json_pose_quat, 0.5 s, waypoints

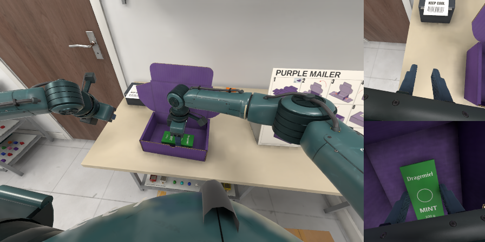R 465 91 25, -1 0 -100, -100 0 1, 58. L 432 353 140, 56 17 -81, -1 -98 -20, 29. Base. Head 11 46. Camera 109 15 503, 68 13 -72, 19 -98 0
{"right": {"position": [0.465, 0.091, 0.025], "rotation": [0.002, 0.708, -0.706, -0.002], "gripper": 0.058}, "left": {"position": [0.432, 0.353, 0.140], "rotation": [0.097, -0.951, 0.033, -0.291], "gripper": 0.029}, "base": [0.000, 0.000, 0.000], "head": [0.187, 0.803]}

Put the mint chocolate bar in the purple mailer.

{"right": {"position": [0.465, 0.091, 0.022], "rotation": [0.000, 0.708, -0.706, -0.001], "gripper": 0.072}, "head": [0.186, 0.800]}
